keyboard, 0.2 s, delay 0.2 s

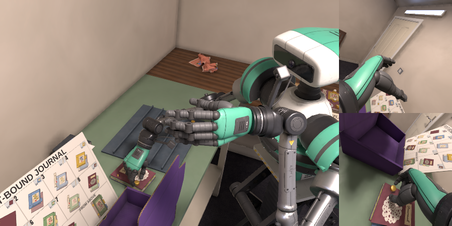R -67 932 909, 0 100 1, -57 1 -82, 18, tips 14 24 125, 15 72 125, 6 43 70, -10 41 62, -22 40 56. L 51 369 564, -89 11 44, 45 22 86, 96, tips 15 12 123, 21 -106 124, 4 -106 125, -13 -107 122, -28 -104 102. Base. Camera 979, 3 56 83, 100 -6 0

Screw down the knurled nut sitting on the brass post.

R> a2 q22 j1 middle 0 0 2
